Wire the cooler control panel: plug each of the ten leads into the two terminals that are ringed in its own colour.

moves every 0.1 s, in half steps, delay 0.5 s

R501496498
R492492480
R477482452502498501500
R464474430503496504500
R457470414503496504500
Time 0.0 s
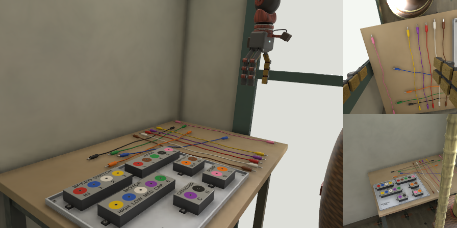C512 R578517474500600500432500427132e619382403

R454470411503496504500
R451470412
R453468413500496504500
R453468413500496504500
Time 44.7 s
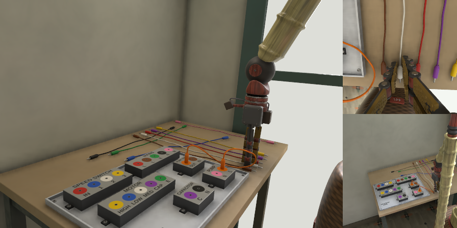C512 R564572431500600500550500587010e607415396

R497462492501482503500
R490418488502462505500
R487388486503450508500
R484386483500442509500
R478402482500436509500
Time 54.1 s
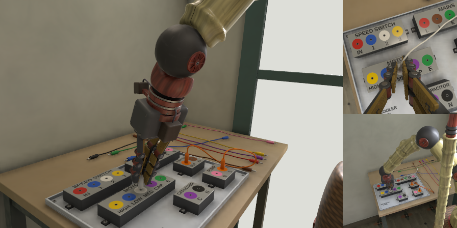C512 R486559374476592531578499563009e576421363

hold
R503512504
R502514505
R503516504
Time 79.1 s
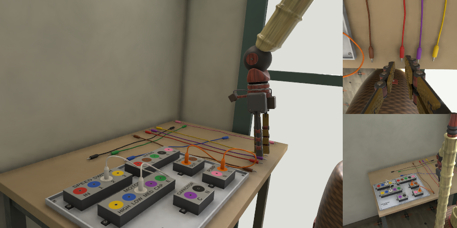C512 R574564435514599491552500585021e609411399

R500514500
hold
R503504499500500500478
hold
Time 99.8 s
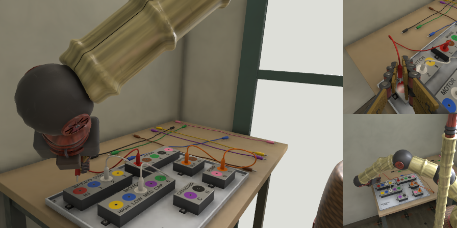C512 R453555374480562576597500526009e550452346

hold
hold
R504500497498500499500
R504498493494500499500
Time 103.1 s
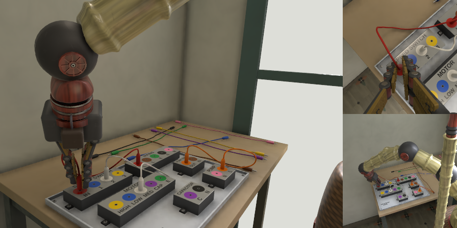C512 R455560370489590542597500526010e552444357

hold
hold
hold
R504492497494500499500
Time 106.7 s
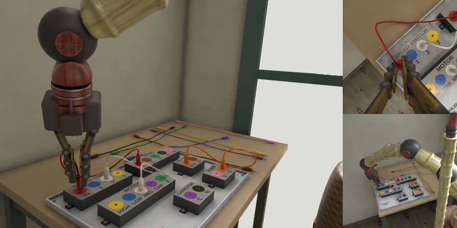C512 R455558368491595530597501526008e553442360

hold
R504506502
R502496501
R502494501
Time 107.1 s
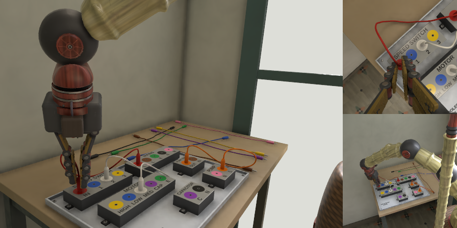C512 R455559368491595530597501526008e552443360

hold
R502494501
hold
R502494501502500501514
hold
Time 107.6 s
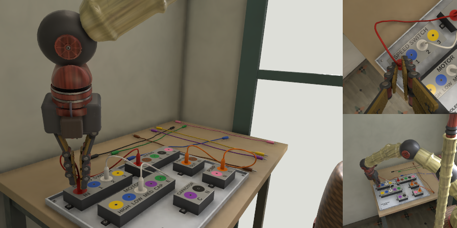C512 R455560368492595530597500526008e552443360

hold
R502494501499500502500
hold
hold
R504496497
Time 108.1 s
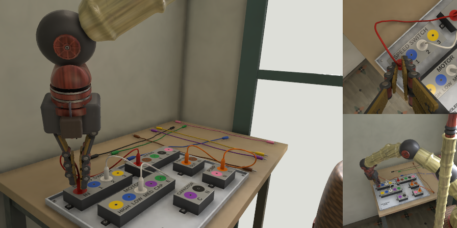C512 R455560368493595530597499526008e552443360

R507492483
R510490472
R508490480
R505494494
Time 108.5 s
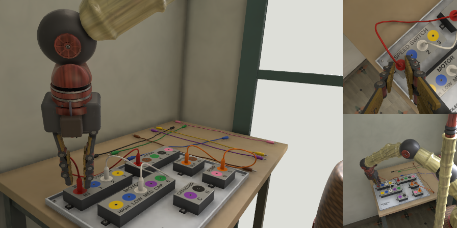C512 R455559368492595529597500526022e552442360

hold
hold
hold
R507460486
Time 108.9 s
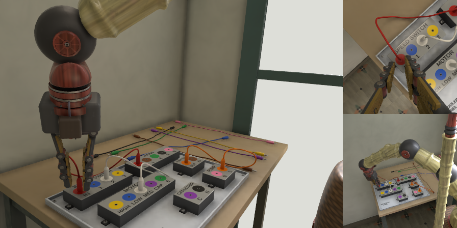C512 R456558364492595530597500526022e553442359

R511422479496504498500
R513398500483518498500
R516402538471532496500
R516422578468544497500
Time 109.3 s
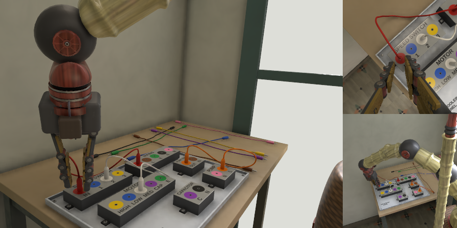C512 R456558364492595529597500526022e553442358

R519450602472552497500
R522474613480554499500
R526484615488552501500
R529492614495552502500
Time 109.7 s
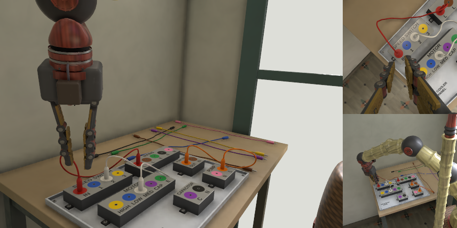C512 R458543363495597522599501517022e557436360

R528494616497552501500
R525496617497550501500
R525496617496550503500
R525498617496552503500
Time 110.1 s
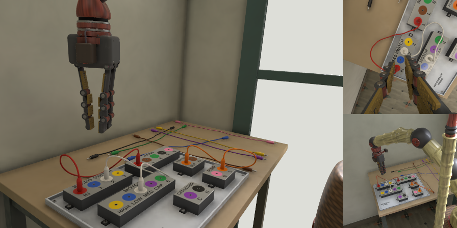C512 R462534386501600504598500479022e561431375

R525496617498552504500
R525496617500550504500
R526498615500550504500
R526498615498552504500
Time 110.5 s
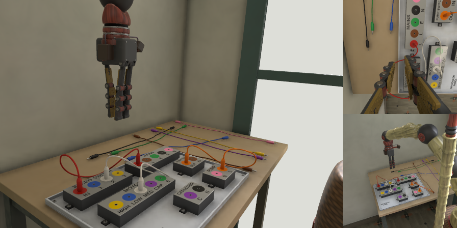C512 R467533411501600500582500443022e564430387

R526498615500552504500
R523496616500552504500
R523498616500552504500
R523500616502552505500
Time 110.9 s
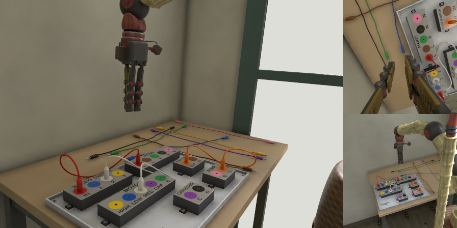C512 R472533437497600498554500416022e567430399

R523506616502552505500
R523518611503550506500
R522538606503548506500
R518560595503544506500
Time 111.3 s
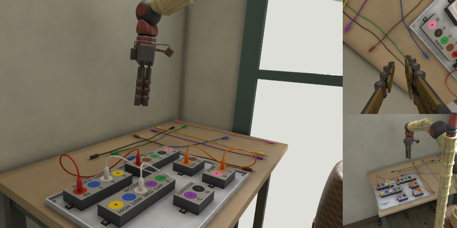C512 R477533463494600498517499401022e569433411

R516576583504538505500
R514586564504532505500
R512584547504524505500
R508568531504516505500
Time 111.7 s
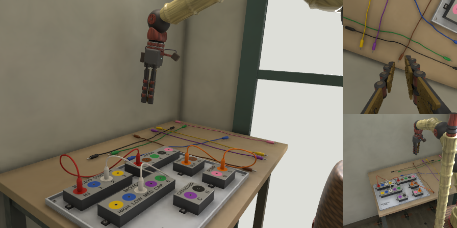C512 R482537488489599502478499402022e570439423

R507548522503510504500
R503522511502506501500
hold
R501496498
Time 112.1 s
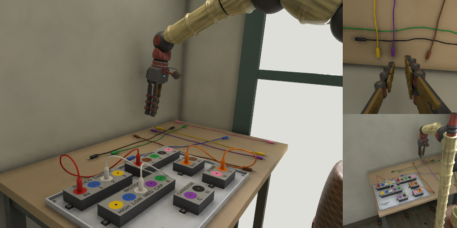C512 R484554505487599506452499412022e568450433

hold
hold
hold
hold
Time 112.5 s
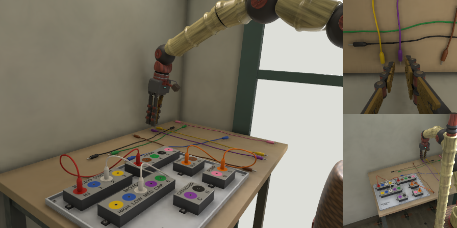C512 R485564510487599508446500416022e567456437

R501496498
hold
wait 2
R514508494497500494500
R523518487492500489500
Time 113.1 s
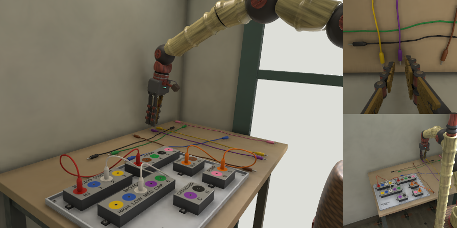C512 R485564509487599509446500416022e567456437

R523526485490500488500
R522526489492500489500
R515524492
R506518497499500497500
hold
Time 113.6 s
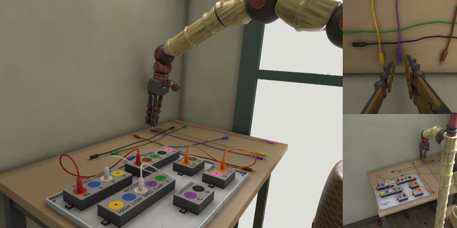C512 R486564509489599508446500416022e566457437

R503506499500500500478
hold
R504504500
hold
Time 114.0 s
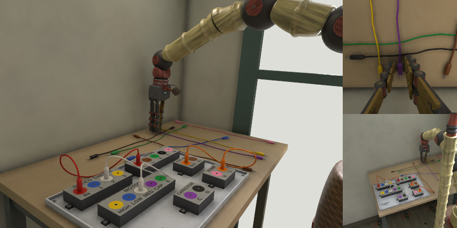C512 R489571506496600502446500416022e565461439

hold
hold
hold
hold
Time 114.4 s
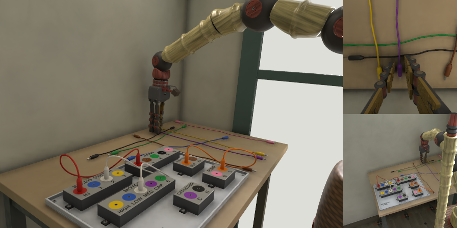C512 R489571506496600502446500416022e564462439

hold
R504502500501500498500
hold
hold
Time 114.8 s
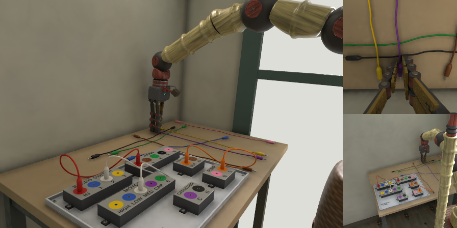C512 R489571506496600502446499416010e564462439

hold
hold
R510466489498502499500
R516426477497502496500
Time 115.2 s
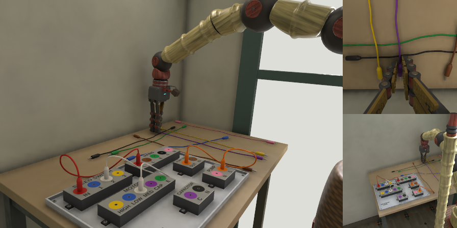C512 R489571506497600502446500416010e564462439

R515390467497502494500
R515382458496504491500
R508388450492506489500
R502400436489506486500
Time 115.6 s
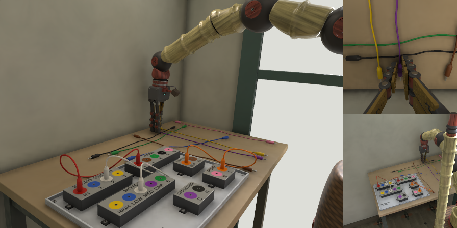C512 R489571506497600502446500416010e564462439

R497426419488506485500
R493444404486508484500
R498468391485510481500
R500484383485510481500
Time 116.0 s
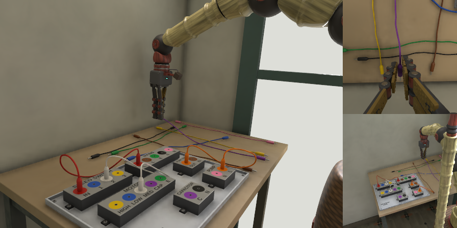C512 R492552500501600500444501417010e567450433

R505494378484508483500
R509494378484508483500
R509494378484510483500
R509496378483510485500
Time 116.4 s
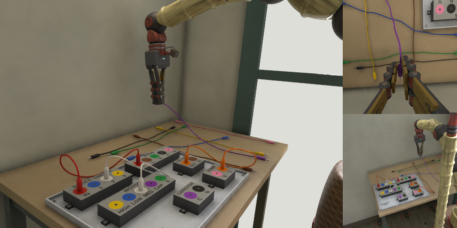C512 R491536483511599492440500420010e566444426

R509496378483510485500
R509496378483510485500
R509496378481508484500
R510494377481508484500
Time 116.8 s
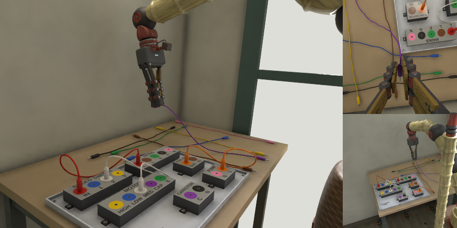C512 R491534457523595481435501424010e563441417

R509496378483510485500
R509498378482510486500
R509500378481510485500
R509506383481510485500
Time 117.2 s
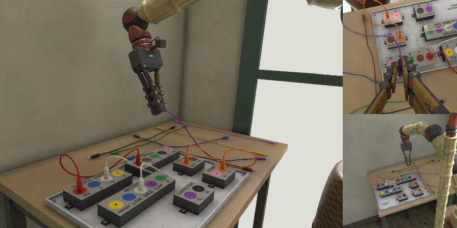C512 R493534431532589469429501429010e561439409

R505522395481510485500
R502540409481510485500
R500560435481510488500
R498572461484508492500
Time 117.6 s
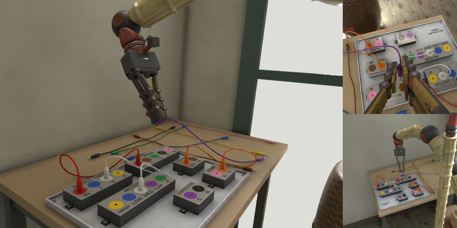C512 R494534405539581456425501434010e559438401

R498568483489506494500
R498552495493506496500
R501524498
R504504500
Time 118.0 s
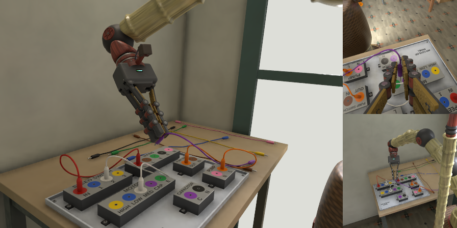C512 R495539382545569443421501439010e554442396

hold
R503498499
hold
hold
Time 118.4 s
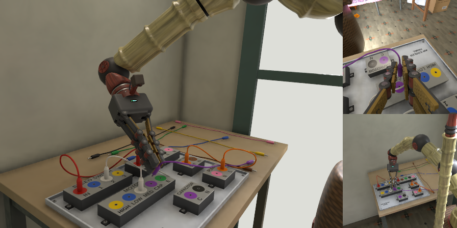C512 R493554377546561435418500442010e547453397

hold
R502502505
R502510510
R501510512
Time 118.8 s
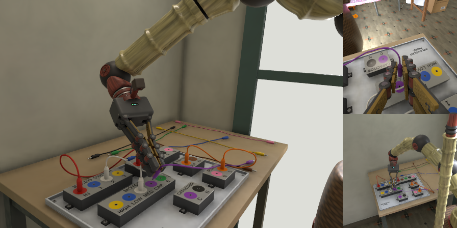C512 R494555376545561435418500443010e547454397

R501508507
R503508504
R504510502
R502506501
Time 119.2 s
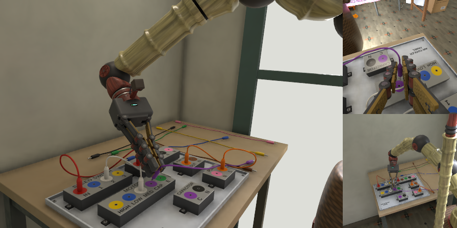C512 R493555377545561435418500443010e547454398

hold
hold
R501500503504500502500
R500500504507500504500
